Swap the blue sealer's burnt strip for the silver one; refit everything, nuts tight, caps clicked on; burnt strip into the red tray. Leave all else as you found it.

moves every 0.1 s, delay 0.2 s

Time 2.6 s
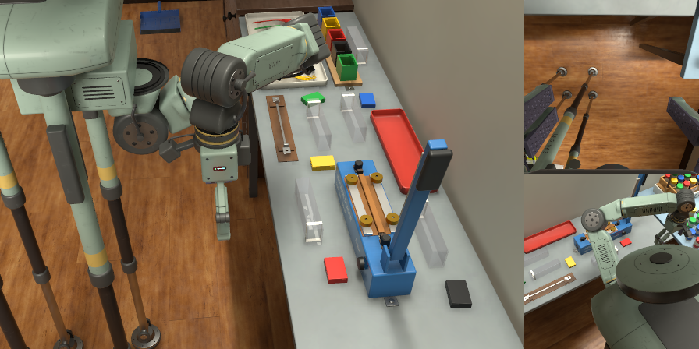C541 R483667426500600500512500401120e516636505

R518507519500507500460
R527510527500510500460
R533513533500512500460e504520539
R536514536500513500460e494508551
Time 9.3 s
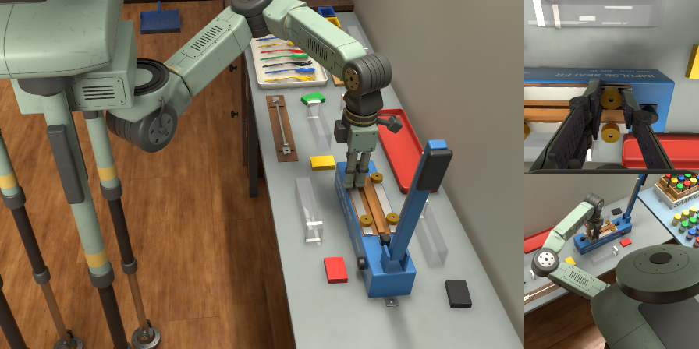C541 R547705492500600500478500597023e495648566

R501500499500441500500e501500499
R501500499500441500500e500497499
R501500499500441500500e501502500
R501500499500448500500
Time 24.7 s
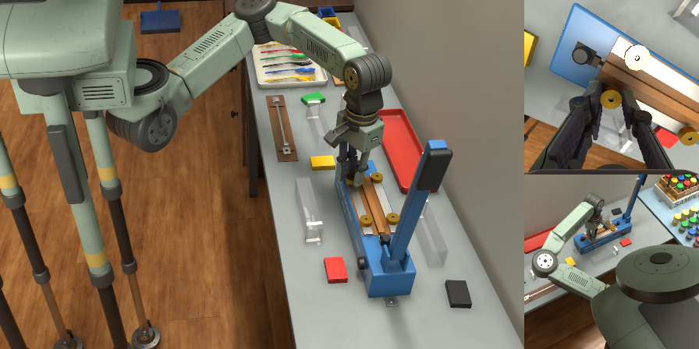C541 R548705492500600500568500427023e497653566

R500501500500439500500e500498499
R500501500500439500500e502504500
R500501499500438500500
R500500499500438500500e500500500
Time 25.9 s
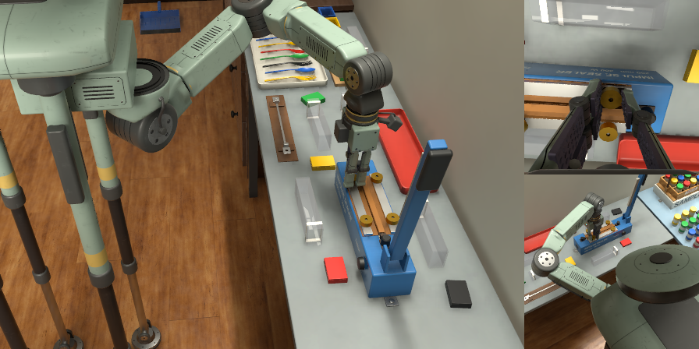C541 R547705492499600500462500593023e496648566

R501499499500438500500e501502500
R501498499500439500500
R501497500500441499500e495485497
R501497500500446499500
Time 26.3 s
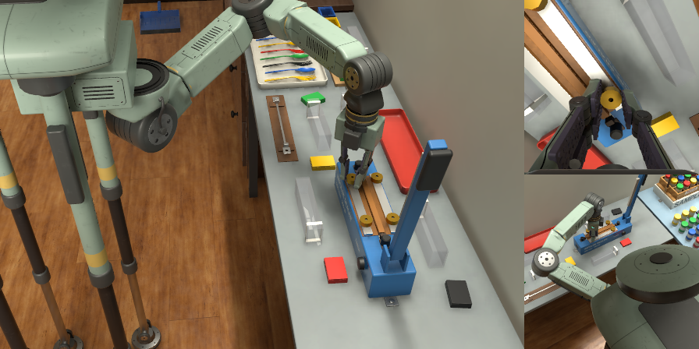C541 R547705492499600500404499527023e496647565

R501498500500466500500
R501499500500486500500
hold
hold
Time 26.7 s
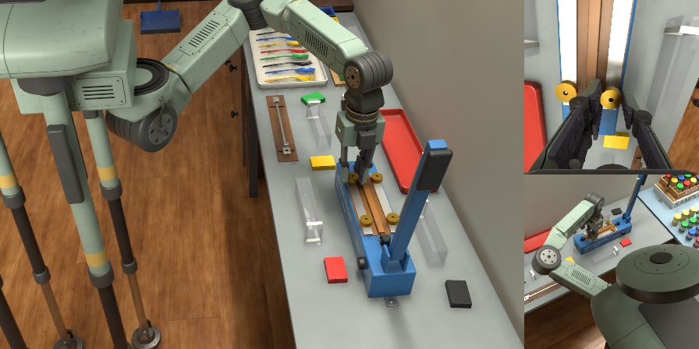C541 R547704492499600500403499475023e494642564

R500494500e500503501
R500487500500502499500e502507502
R501481503500508500500e503510503
R502479507500517500500e502508503
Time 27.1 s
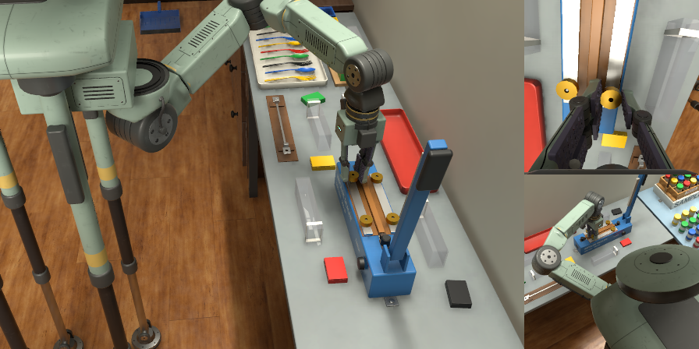C541 R547702492500600500403500475023e494643564

R503484512500532500500e500510506
R503491516500544500500e498511508
R504496519500551500500e496512509
R504499520501553500500
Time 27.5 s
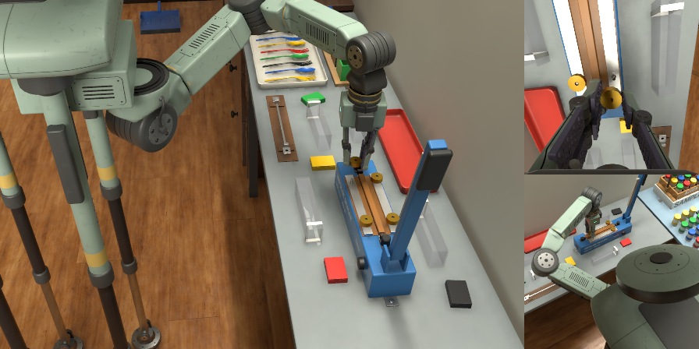C541 R548695495500600500400500510023e494647566

R504500520501555500500
R504500521500555500500e496511508
R504500520500555500500e490499508
R504500520500554500500e491499507
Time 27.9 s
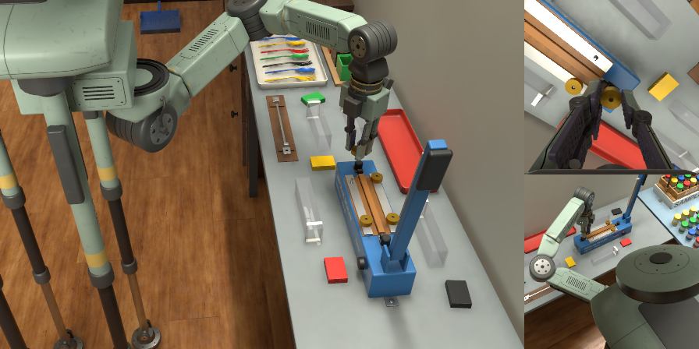C541 R550694504500600500436500577023e493653570

R504500520501554500500e491500507
R505500520500554500500e491501507
R505500520500555500500e490497506
R504500520500554500500e491499506
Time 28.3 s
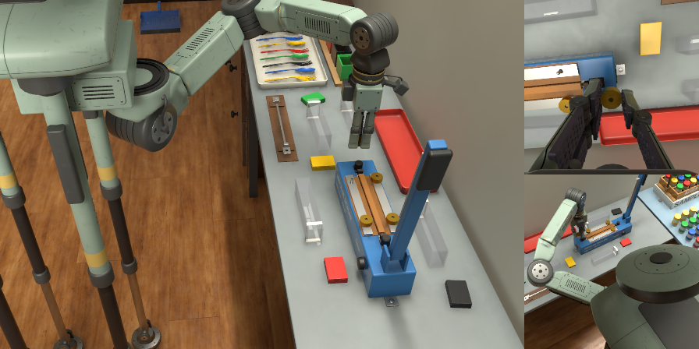C541 R552694512500600500510500600023e489654573

R504500520500555499500e492502506
R504502519500553500500e491500506
R504510519500553500500e494507506
R504519517501547500500e494509507
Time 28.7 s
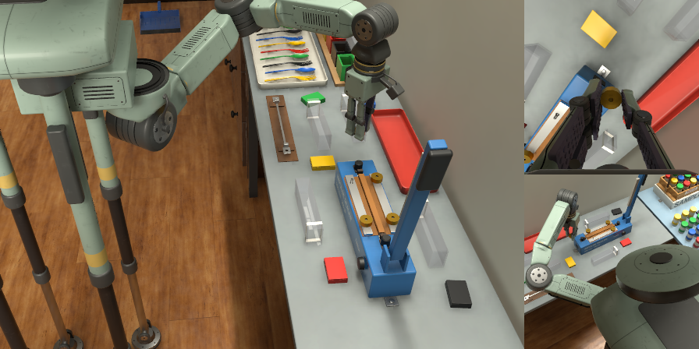C541 R554695522500600500584500554023e485654577

R503531511501530500500e493505506
R501538504500511500500
R499542501
R499543500
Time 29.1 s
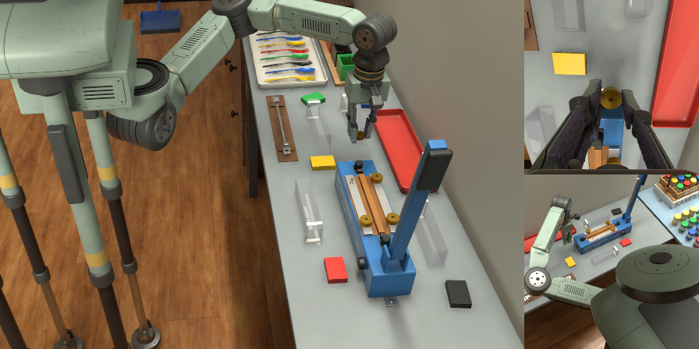C541 R555707527500600500599500512023e483657579

R500535499
R500526499
R500517500
R500511500500501500510
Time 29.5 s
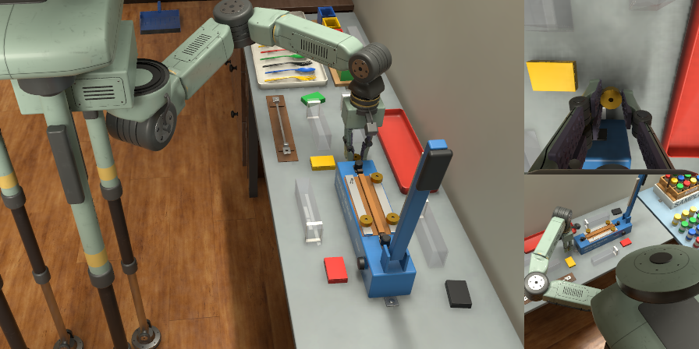C541 R555722527500600500599500512023e483664581

R500506500500501500509
hold
hold
hold
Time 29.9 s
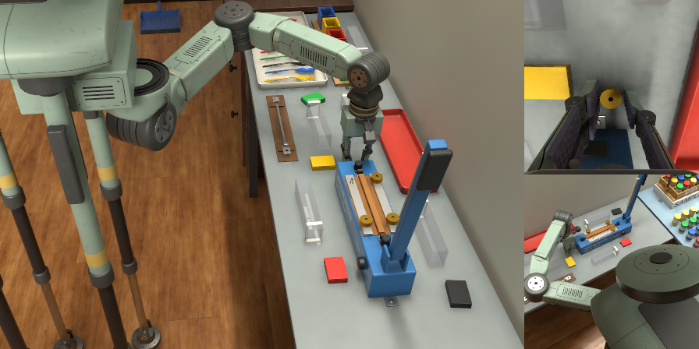C541 R555725527500600500599500511032e483666581

hold
R500494500
R500487500
R500475500
R500466500
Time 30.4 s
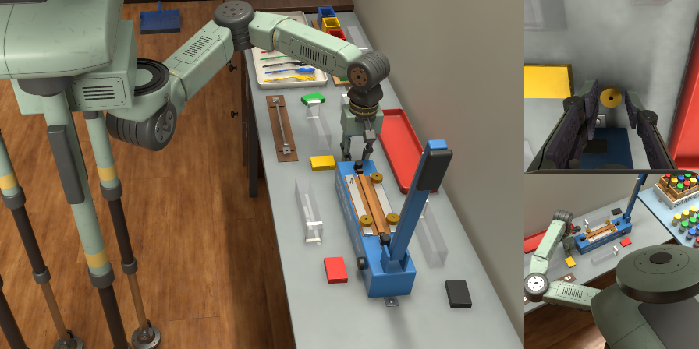C541 R555722527500600500599500511032e483665581

R500459500
R500458499500501500500
R501459495500510500500
R502464490500521500500
